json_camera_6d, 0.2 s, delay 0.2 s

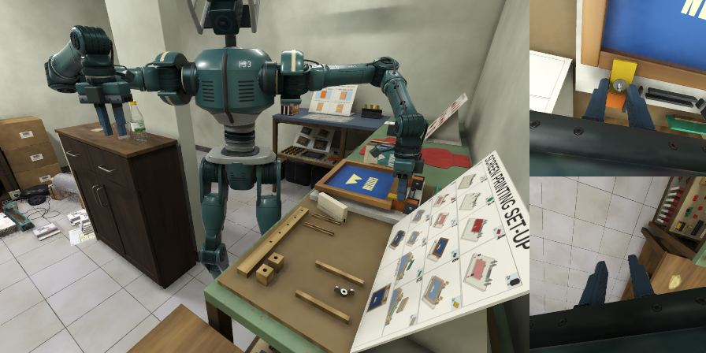R -398 -121 648, 1 91 41, 100 2 -8, 29. L 421 54 746, 10 93 35, 57 -34 74, 25. Base. Camera 450, -1 -91 -42
{"right": {"position": [-0.398, -0.121, 0.648], "rotation": [0.086, -0.408, 0.909, 0.996, 0.025, -0.084], "gripper": 0.029}, "left": {"position": [0.421, 0.054, 0.746], "rotation": [-0.814, -0.130, 0.567, 0.573, -0.343, 0.744], "gripper": 0.025}, "base": [0.000, 0.000, 0.000]}

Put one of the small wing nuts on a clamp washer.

{"right": {"position": [-0.398, -0.121, 0.648], "rotation": [0.086, -0.408, 0.909, 0.996, 0.025, -0.083], "gripper": 0.029}, "left": {"position": [0.418, 0.000, 0.723], "rotation": [-0.647, -0.230, 0.727, 0.759, -0.276, 0.589], "gripper": 0.019}, "base": [0.000, 0.000, 0.000]}
